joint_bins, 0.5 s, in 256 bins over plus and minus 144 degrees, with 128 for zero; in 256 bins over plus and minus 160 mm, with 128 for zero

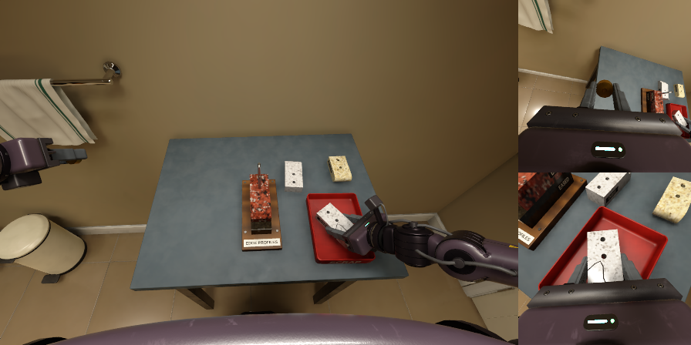R joints 91 88 -142 127 -1 -15 -115, 391 -235 31, 55 39 -73, 58 -82 0, 56. L joints 130 111 -107 134 -70 -4 122, 443 363 286, 68 -17 -71, 3 -96 27, 29. Torso joints 833. Base. Head -2 53. Camera 128 -3 635, 60 -2 -80, -4 -100 0

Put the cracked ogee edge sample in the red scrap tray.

125 126 130 127 130 128 128 106 128 128 128 128 128 128 128 0 127 128 128 128 128 128
